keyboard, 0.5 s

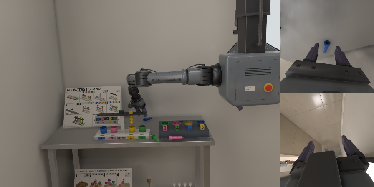R 607 461 1666, 57 81 -10, 16 0 99, 94. L -13 547 1888, 26 93 26, -70 0 71, 54. Camera 606, -1 20 98, 100 5 0

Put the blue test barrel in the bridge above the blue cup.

L> d7 f31 w6
